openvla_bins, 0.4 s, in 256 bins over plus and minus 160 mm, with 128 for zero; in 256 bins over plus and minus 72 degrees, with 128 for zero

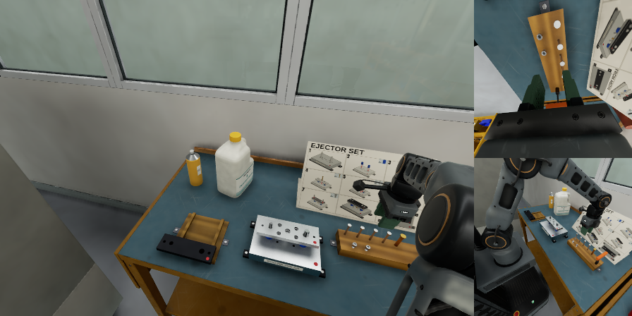R 440 181 621, -1 80 59, 26 -57 78, 34. Base. Camera 687, 0 -80 -59

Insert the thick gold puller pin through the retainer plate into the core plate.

191 138 133 128 128 128 92 128 128 128
